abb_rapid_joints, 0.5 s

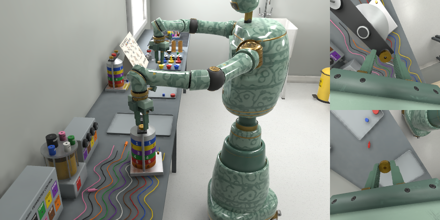R joints 94 27 -80 84 131 -123 -144, 524 -134 292, 0 1 -100, -90 44 1, 25. L joints 88 62 -76 57 122 -119 -98, 501 563 256, -3 1 -100, -73 68 3, 42. Torso joints 377. Base. Camera 257 1731 920, 11 -89 -45, -99 -12 -1
T_ROB_R: MoveAbsJ [93.6,27.1,-79.6,84.1,130.6,-123.0,-144.4], vmax, fine, tool0;
T_ROB_R: g_MoveTo 25.1;
T_ROB_L: MoveAbsJ [88.2,62.1,-76.0,57.4,122.3,-118.7,-98.2], vmax, fine, tool0;
T_ROB_L: g_MoveTo 42.0;
Set_torso [377.3];
Set_base [0.0,0.0,0.0];

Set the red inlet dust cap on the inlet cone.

T_ROB_R: MoveAbsJ [94.2,27.1,-79.7,84.2,131.2,-123.3,-144.1], vmax, fine, tool0;
T_ROB_R: g_MoveTo 0.5;
T_ROB_L: MoveAbsJ [96.2,63.5,-83.5,67.9,128.7,-121.5,-79.5], vmax, fine, tool0;
T_ROB_L: g_MoveTo 46.0;
Set_torso [373.8];
